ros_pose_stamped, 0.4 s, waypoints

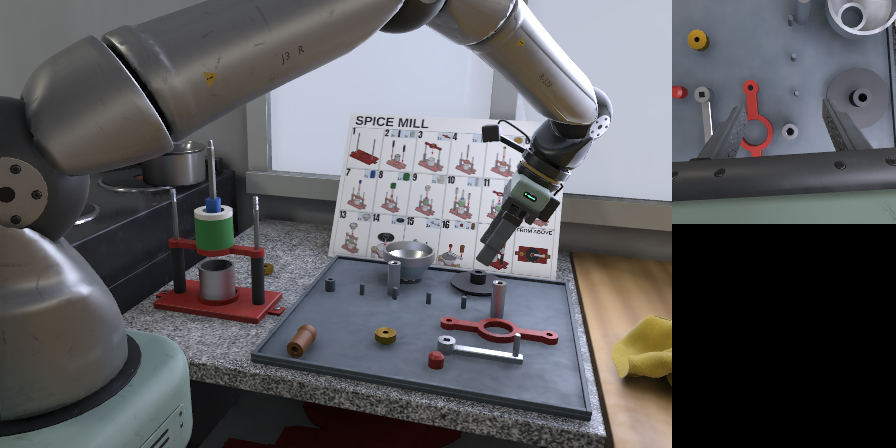R 562 -332 121, 0 46 -89, 100 -1 0, 73. Camera -289 -352 414, 91 27 -30, 29 -96 1
pose: {position: {x: 0.5621, y: -0.3320, z: 0.1206}, orientation: {x: -0.689, y: -0.685, z: -0.168, w: 0.168}}
gripper: {position: 0.0730}

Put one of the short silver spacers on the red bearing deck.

pose: {position: {x: 0.5656, y: -0.3558, z: 0.1071}, orientation: {x: -0.689, y: -0.685, z: -0.167, w: 0.166}}
